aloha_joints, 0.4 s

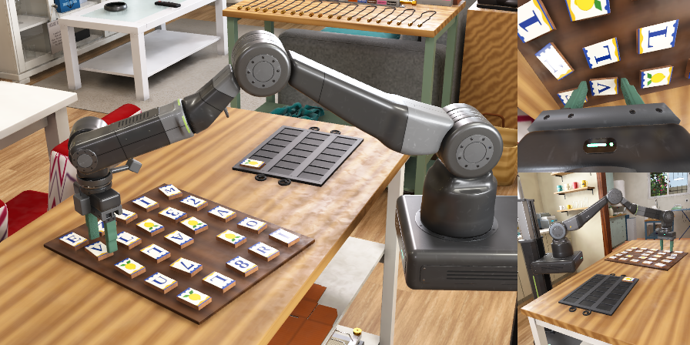R joints -10 72 35 0 72 -35, 786 59 36, 0 0 -100, -70 72 0, 63. Torso joints 456. Camera 353 1395 834, 7 -90 -43, -100 -7 -2
[-0.171, 1.261, 0.613, 0.000, 1.264, -0.603, 0.57, 0.456]

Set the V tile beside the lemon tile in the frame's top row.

[-0.171, 1.276, 0.612, 0.000, 1.250, -0.609, 0.57, 0.456]
